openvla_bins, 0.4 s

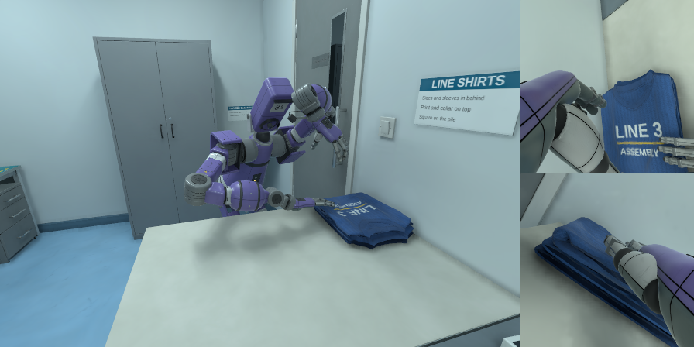R 223 192 1063, 44 81 38, 86 -51 9, 30, tips 55 104 74, 27 143 97, 4 153 102, -18 145 97. L 246 -77 914, 14 67 73, -76 -40 51, 96, tips 15 12 123, 21 -106 124, 4 -106 126, -12 -107 121. Base. Camera 1334, -2 -95 -30

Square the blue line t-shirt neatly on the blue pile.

125 131 140 128 128 128 78 128 128 128 128 128 128 128 128 128 128 128 128 128 128 128 128 128 128 255 128 128 128 128 128 128 128 128 128 128 128 128 128 128 128
